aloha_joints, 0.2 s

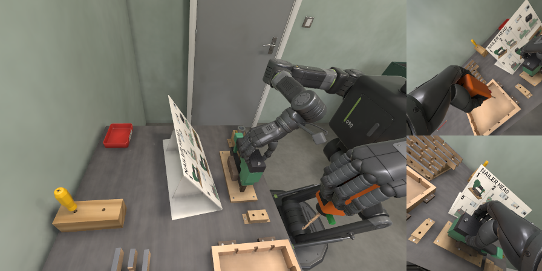R joints 96 3 -84 94 -123 90 -99, 470 111 222, 1 0 -100, 99 14 1, 45, tips 14 16 125, 21 76 125, 4 76 126, -12 76 122, -27 78 109. L joints 103 67 -53 106 86 -103 31, 422 347 417, -1 0 -100, -100 9 1, 36, tips 15 -21 124, 22 -71 125, 5 -72 125, -12 -65 122, -28 -68 109. Torso joints 285. Base. Camera 687 509 675, -6 -74 -67, -100 0 8
[1.806, 1.168, -0.926, 1.845, 1.506, -1.803, 0.540, 0.37, 0.015, -0.021, 0.124, 0.022, -0.071, 0.125, 0.005, -0.072, 0.125, -0.012, -0.065, 0.122, -0.028, -0.068, 0.109, 1.677, 0.056, -1.469, 1.637, -2.153, 1.575, -1.730, 0.47, 0.014, 0.016, 0.125, 0.021, 0.076, 0.125, 0.004, 0.076, 0.126, -0.012, 0.076, 0.122, -0.027, 0.078, 0.109, 0.285, 0.000, 0.000, 0.000]

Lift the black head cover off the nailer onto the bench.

[1.808, 1.167, -0.925, 1.843, 1.506, -1.805, 0.540, 0.22, 0.019, -0.061, 0.109, 0.020, -0.046, 0.117, 0.005, -0.057, 0.120, -0.012, -0.065, 0.122, -0.028, -0.068, 0.109, 1.672, 0.056, -1.474, 1.639, -2.157, 1.572, -1.727, 0.32, 0.015, 0.020, 0.124, 0.021, 0.073, 0.124, 0.004, 0.074, 0.125, -0.012, 0.071, 0.122, -0.027, 0.073, 0.109, 0.285, 0.000, 0.000, 0.000]
